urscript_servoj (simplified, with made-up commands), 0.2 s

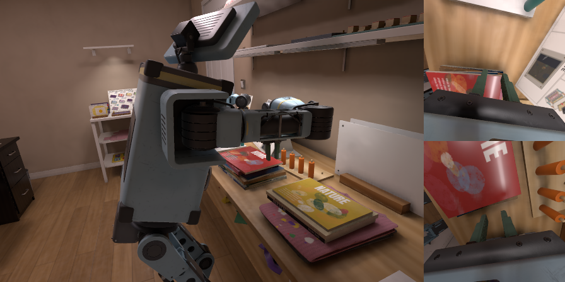R joints 103 6 -93 91 84 -88 -4, 427 45 122, 0 -1 -100, 100 -1 0, 30. L joints 98 67 -86 109 84 -85 -51, 445 360 119, 0 0 -100, 100 -6 0, 30. Torso joints 465. Base. Camera -109 -809 535, 28 91 -31, 95 -32 -7
right: servoj([1.8042, 0.0997, -1.6198, 1.5891, 1.4747, -1.5278, -0.0691])
right: rq_move(186)
left: servoj([1.7099, 1.1628, -1.5087, 1.9040, 1.4621, -1.4868, -0.8848])
left: rq_move(184)
set_torso([0.465])
set_base([0.000, 0.000, 0.0000])

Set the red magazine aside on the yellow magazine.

right: servoj([1.8033, 0.1016, -1.6207, 1.5980, 1.4733, -1.5274, -0.0707])
left: servoj([1.7071, 1.1711, -1.5084, 1.9188, 1.4600, -1.4855, -0.8738])
set_base([0.000, 0.000, 0.0001])
